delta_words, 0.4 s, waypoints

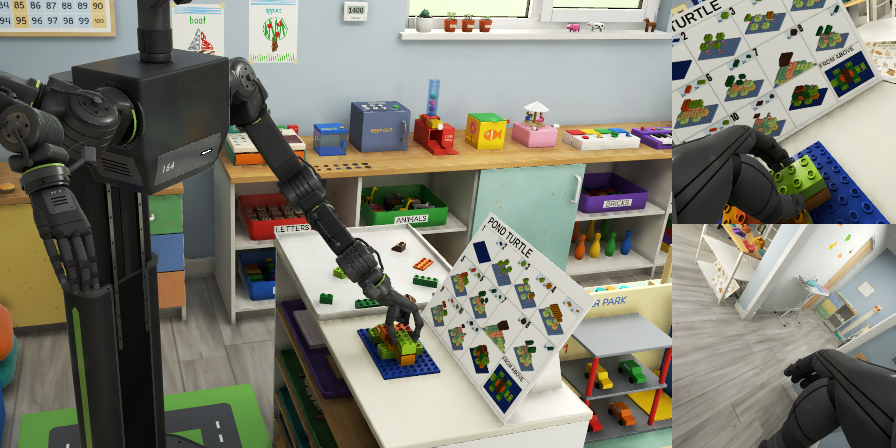R -340 489 922, 0 100 0, 63 1 -78, 81, tips 13 -10 103, 18 89 104, 3 90 105, -11 90 102, -24 88 86. L 190 855 1363, 8 96 -25, -96 1 -28, 26, tips 13 -21 104, 20 -59 105, 5 -59 105, -9 -36 47, -18 -35 43. Base. Camera 910, 2 40 92, 100 -5 0

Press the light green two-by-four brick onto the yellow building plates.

Rt500500500 L left 2 down 10 tipaway 0 close 15t502478493i499512497m500512496r500500500l501501501 B500500500
